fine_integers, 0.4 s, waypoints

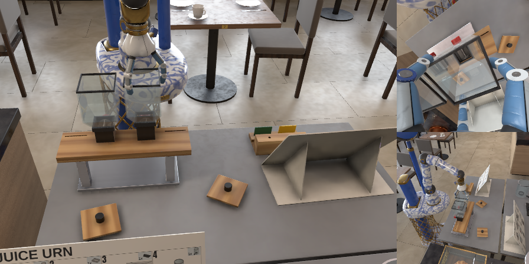R 390 -76 363, 1 0 -100, 97 24 1, 113, tips 0 -69 148, 51 30 148, -56 33 147. Base. Camera 1294 -304 891, -71 33 -62, 40 92 3
39019,-7627,36258,19362,24725,112,11305,0,-6923,14767,5101,3030,14762,-5616,3275,14697,0,0,0

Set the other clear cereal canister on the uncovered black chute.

38976,-7612,35233,19356,24722,111,9855,0,-4732,14929,2403,1422,14476,-2633,1183,14498,-2,-8,0
